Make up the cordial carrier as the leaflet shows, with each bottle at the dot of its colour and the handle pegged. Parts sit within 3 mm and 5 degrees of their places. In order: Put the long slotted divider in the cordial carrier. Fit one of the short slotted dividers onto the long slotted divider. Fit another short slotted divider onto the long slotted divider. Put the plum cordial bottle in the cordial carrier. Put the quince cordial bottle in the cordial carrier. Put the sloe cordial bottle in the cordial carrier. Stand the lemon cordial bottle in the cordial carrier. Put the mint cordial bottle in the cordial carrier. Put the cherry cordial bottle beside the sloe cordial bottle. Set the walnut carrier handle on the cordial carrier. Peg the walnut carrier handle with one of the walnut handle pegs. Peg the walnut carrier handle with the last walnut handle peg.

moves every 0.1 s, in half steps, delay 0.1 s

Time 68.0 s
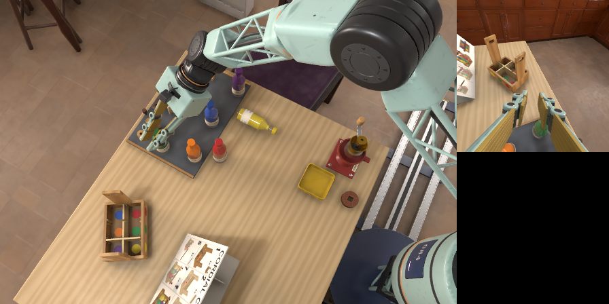C570 R437766356446574460441500581034e551620335

R524522602499480502500
R524524602499480502500
R523526599499482502500
R521528598501484503500
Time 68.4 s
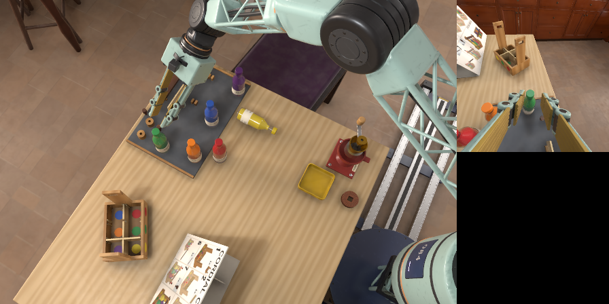C570 R443771378454575452428501570041e552636352

R521532598501484503500
R522534596501484503500
R521538595501484503500
R519538587499488502500
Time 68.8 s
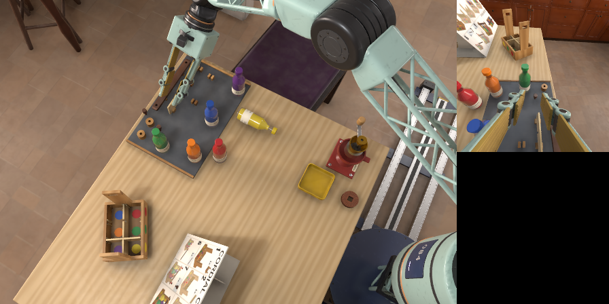C570 R448778399461575446420501560041e553656366

R515540581499490502500
R514540568500490504500
R509542556500492504500
R505540542500496504500
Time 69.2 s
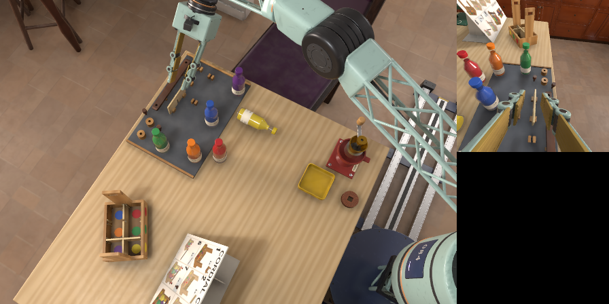C570 R453786416466575443414501552041e554684377

R501538526501498503500
R500528512499498502500
R496514502
hold
